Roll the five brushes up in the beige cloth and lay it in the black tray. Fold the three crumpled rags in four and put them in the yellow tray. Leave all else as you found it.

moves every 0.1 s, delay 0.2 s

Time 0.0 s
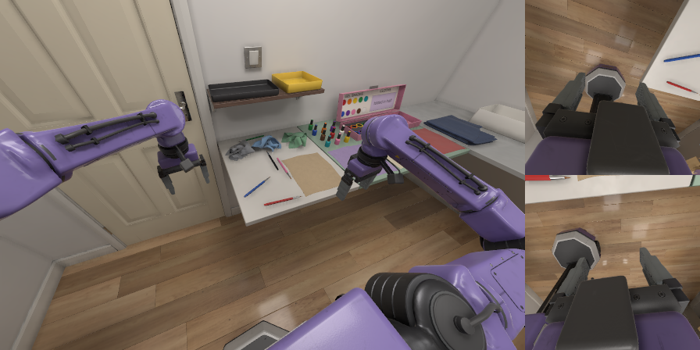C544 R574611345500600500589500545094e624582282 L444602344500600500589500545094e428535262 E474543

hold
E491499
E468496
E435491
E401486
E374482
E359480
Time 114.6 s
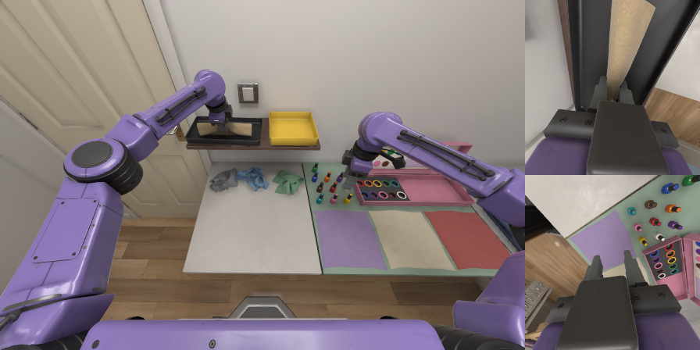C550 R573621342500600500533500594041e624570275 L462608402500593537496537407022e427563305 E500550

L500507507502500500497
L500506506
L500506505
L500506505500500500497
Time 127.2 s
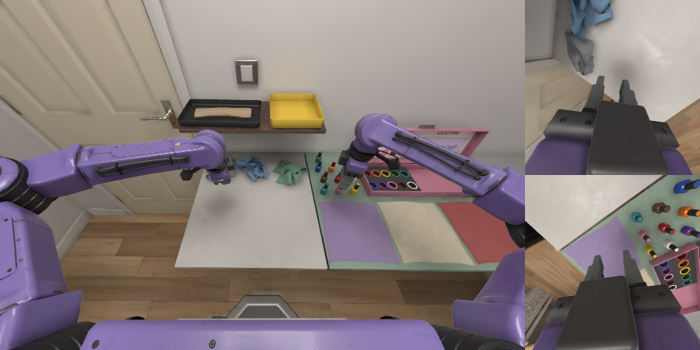C550 R570623343498600502539499592038e623570276 L467623348499593537528535411030e394561289 E500550

R457532521506521506500 L489512493497492497500
R458531521507522507500 L490511494497491497500
R460530520507522507496 L491512494497491497500
R462528521507522507500 L491512494496491497500
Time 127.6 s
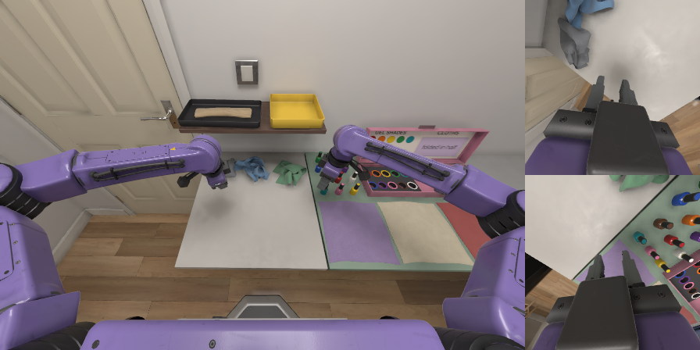C550 R556634350493599508559497580035e618573283 L464627346499594533538531413030e392562287 E500550

R464527522507522507500e480514518 L491512494496492497497
R465525522506522506500e478515518 L492512495497492498500
R467525522506522506497 L493512496497491498500
R469522522506521506500 L494511498497491498500
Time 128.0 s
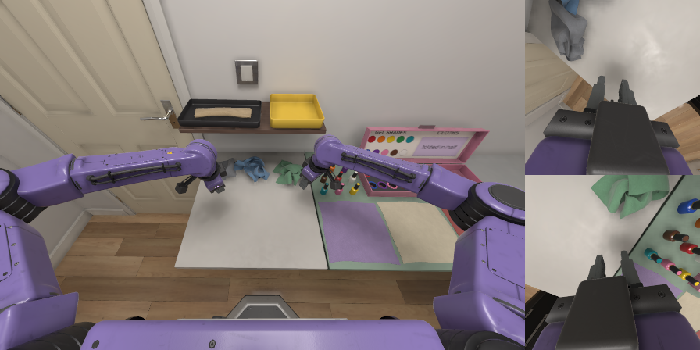C550 R541644358489598519580497559031e609578292 L460632344500596529549525417027e390563286 E500550

R472522522506519506500 L494511498497491497500
R474520521505513504500 L494511499497492497500
R475519521 L495511499498493498500e497509499
R476519521 L495511499498493498500e499507500
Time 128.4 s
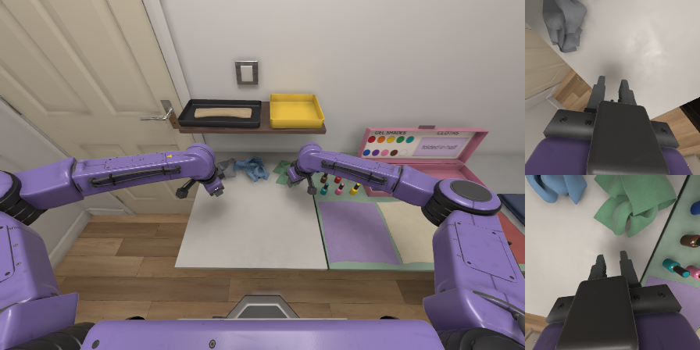C550 R532652364488596526591500541028e602581296 L458636343499597526558522421027e389564285 E500550

R478518521 L495511499498493498500e499507500
R479517522 L496512500498492498500
R480516522 L496512499497492498500
R483513520 L498511499498493498500
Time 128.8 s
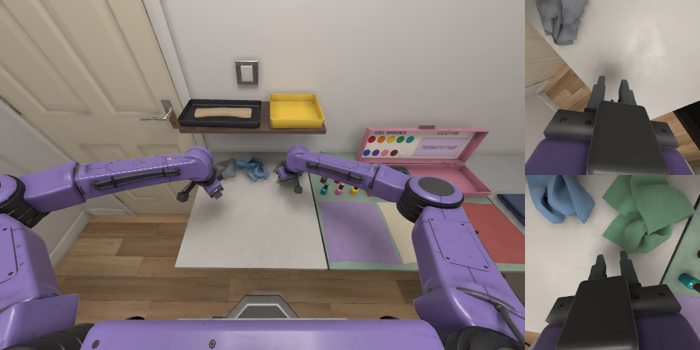C550 R523659372489595528592500538028e590586302 L457640343500597523566518427027e389567285 E500550

R488510515e479510505 L498508499498495499500
R493506509 L499505499499497499500
hold
L500500500
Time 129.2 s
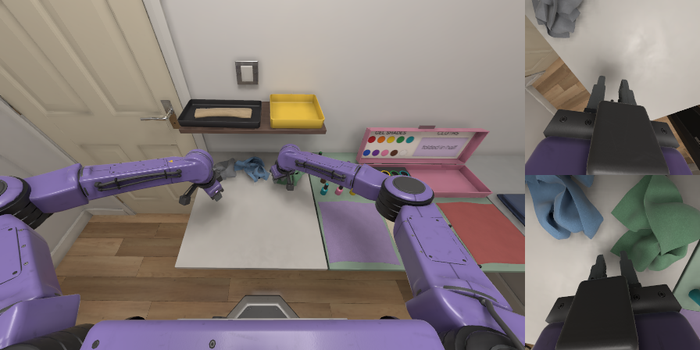C550 R519663377489595528592500538028e582588304 L456643343500598521571515431027e389568285 E500550

hold
hold
R499503502
R498507505
R497512507
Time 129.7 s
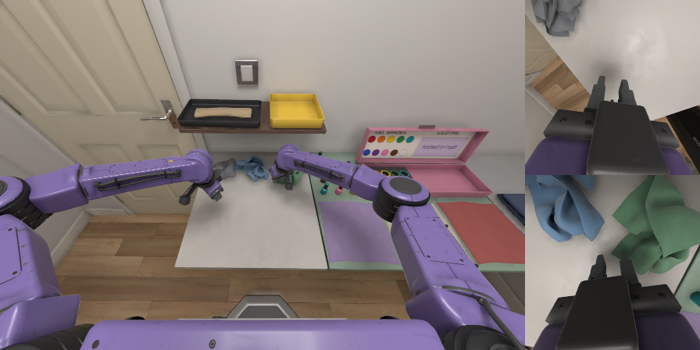C550 R518663378488595529592500538028e581589305 L456643343500598521571514431027e389568285 E500550

R497515507500500501500
R498514506
R499510504
R500507502
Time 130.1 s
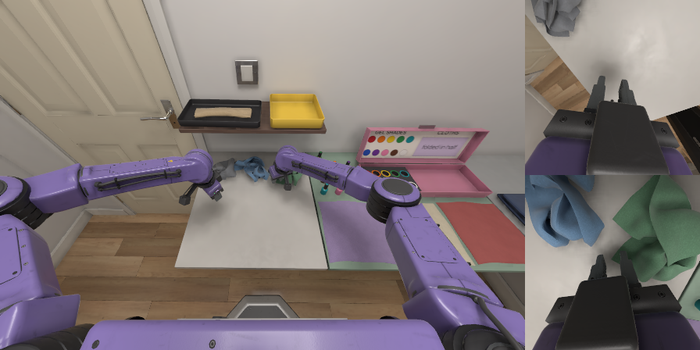C550 R517667380488595528592500538028e578591305 L456643343500598521571514431027e389568285 E500550

R500505501
hold
hold
hold
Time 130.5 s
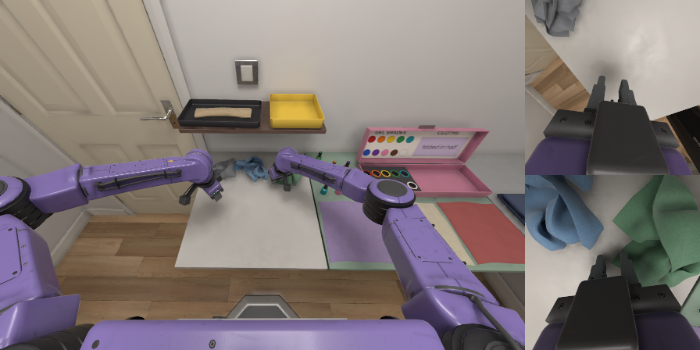C550 R517669381488595529592501538028e576592305 L456643343500598521571514431027e389568286 E500550

R500502500500500500495
hold
hold
hold
R500501500500500500496
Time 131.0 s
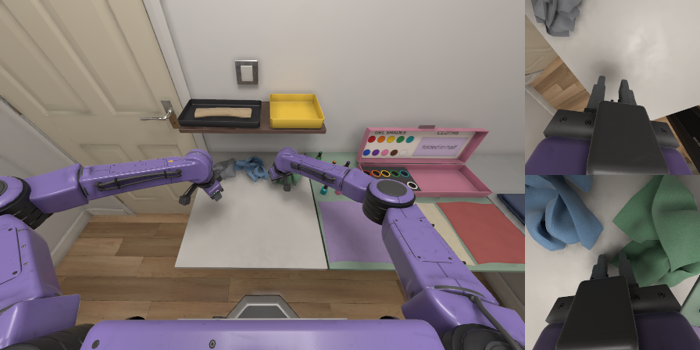C550 R517669382488595529593500538023e576592305 L456643343500598521571514431027e389568286 E500550

hold
R500502500500500500495
hold
R500502500500500500495
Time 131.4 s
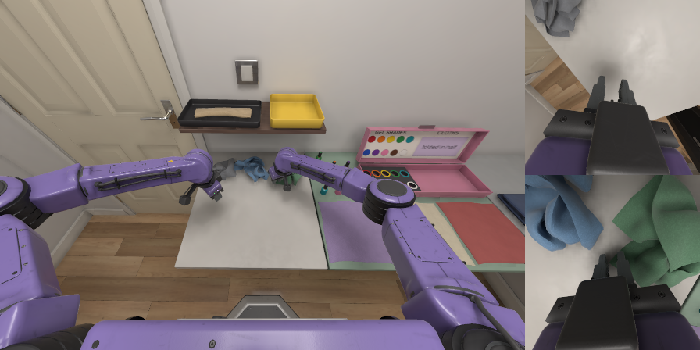C550 R517669382488595529593500538014e576592305 L456643343500598521571514431027e389568286 E500550

hold
R499502500500499500497
hold
R500502500499500500505
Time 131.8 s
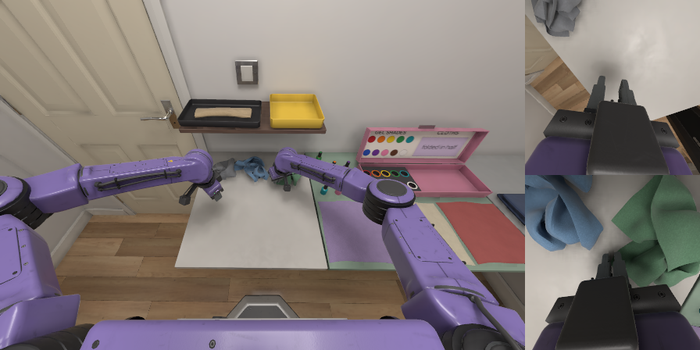C550 R517669382488595529593500538002e576592305 L456643343500598521571514431027e389568286 E500550

hold
hold
R500501500500500500500
R500501500500500500497
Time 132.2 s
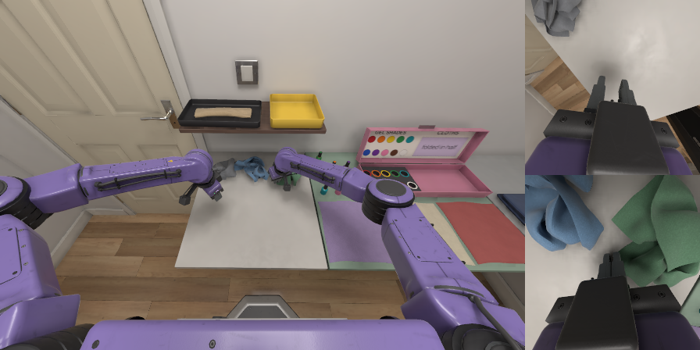C550 R517669382488595528592500538005e575592305 L456643343500598521571514431027e389568286 E500550

hold
hold
hold
hold
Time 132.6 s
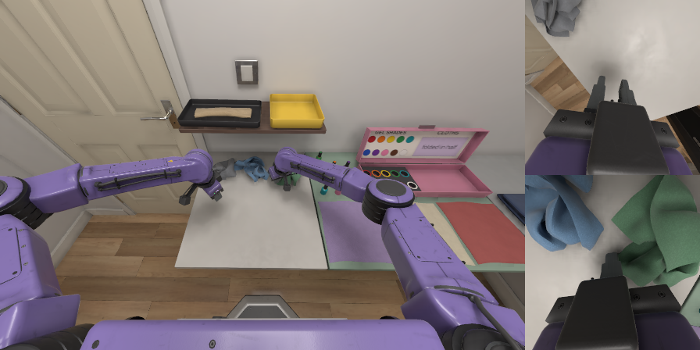C550 R517669382488595528592500538000e575592305 L456643343500598521571514431027e389568286 E500550

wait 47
R500500498
R500497496
R500495493
R501492490e512497498
R501492486e515496497
R501492485e515496497
